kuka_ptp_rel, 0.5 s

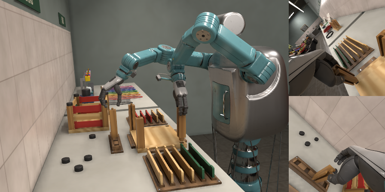R joints 112 2 -110 52 83 -60 55, 681 -24 1042, 0 0 -100, 100 1 0, 44, tips 15 17 124, 22 76 126, 4 77 125. L joints 138 7 -127 113 118 -89 172, 388 139 1017, -1 0 -100, 0 -100 0, 27, tips 14 -25 124, 21 -67 125, 4 -67 125. Torso joints 289. Base. Camera 735 1334 1338, -15 -97 -19, -98 17 -5

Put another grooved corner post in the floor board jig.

R: GRIP(44.2)
L: PTP_REL {A1 -2.20, A2 -1.13, A3 -0.63, A4 -0.74, A5 -1.08, A6 0.86, A7 -0.05}
L: GRIP(12.9)
L: SET_thumb({thumb_x 1.8, thumb_y 0.1, thumb_z 0.3})
